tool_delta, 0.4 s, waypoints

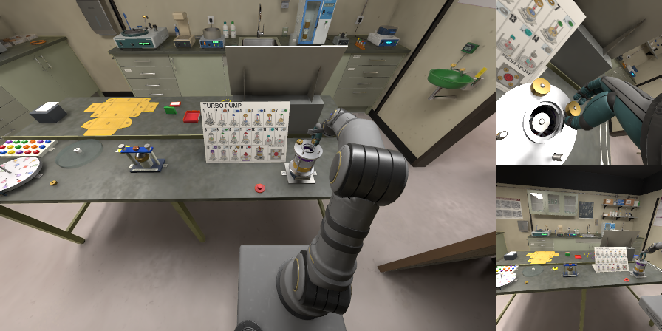R 297 490 557, 0 100 5, 15 -5 99, 34, tips 12 16 105, 20 62 105, 5 62 105. Base. Head 0 50. Camera 687, 0 77 64, 100 0 0

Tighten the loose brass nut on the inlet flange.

R500500496500500489501t502500500i500500500m500500500
